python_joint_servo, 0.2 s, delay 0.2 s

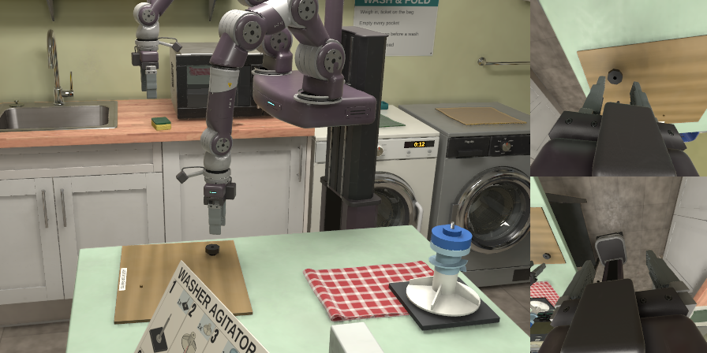R joints -3 25 10 102 0 43 4, 459 -167 356, 0 -1 -100, 0 -100 1, 94. L joints 16 34 61 77 -4 8 141, 363 278 95, -1 1 -100, 44 90 0, 47. Torso joints 936. Base. Camera 734 1714 761, -31 -89 -34, -95 32 2
right.servo_j([-0.057, 0.435, 0.174, 1.779, -0.008, 0.748, 0.063])
right.gripper.move(0.094)
left.servo_j([0.282, 0.594, 1.066, 1.347, -0.066, 0.137, 2.464])
left.gripper.move(0.047)
torso.move(0.936)
base.move(0.000, 0.000, 0.000)

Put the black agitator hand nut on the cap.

right.servo_j([-0.056, 0.434, 0.174, 1.780, -0.007, 0.749, 0.061])
left.servo_j([0.249, 0.704, 1.048, 1.261, 0.016, 0.121, 2.403])
